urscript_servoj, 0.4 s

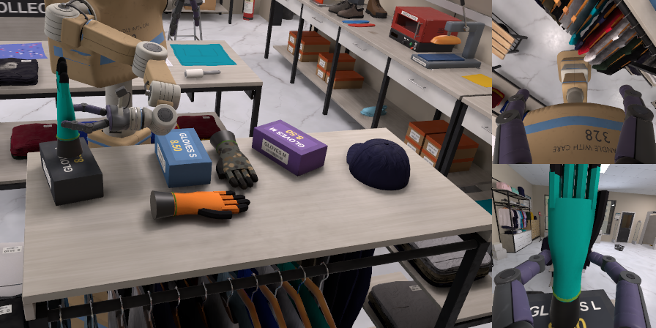R joints 78 -15 88 66 34 83 39, 313 -587 183, -70 -70 10, -70 71 3, 52, tips 0 -40 146, 0 29 146. L joints 157 -13 -111 79 -62 70 -82, 284 -6 278, 0 0 -100, 0 -100 0, 126, tips 0 75 146, 0 -74 147. Torso joints 739. Camera 1145 -1428 747, -33 80 -50, 89 44 10
servoj([1.3551, -0.2541, 1.5307, 1.1542, 0.5907, 1.4408, 0.6753]) # right
rq_move(151) # right
set_thumb([0.000, -0.040, 0.146]) # right
set_index([0.000, 0.029, 0.146]) # right
servoj([2.7328, -0.2203, -1.9410, 1.3833, -1.0858, 1.2247, -1.4389]) # left
rq_move(0) # left
set_thumb([0.000, 0.075, 0.146]) # left
set_index([0.000, -0.074, 0.147]) # left
set_torso([0.739])

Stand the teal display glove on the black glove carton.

servoj([1.3635, -0.2313, 1.6060, 1.0959, 0.5604, 1.4767, 0.6996]) # right
rq_move(181) # right
set_thumb([0.000, -0.019, 0.141]) # right
set_index([0.000, 0.001, 0.136]) # right
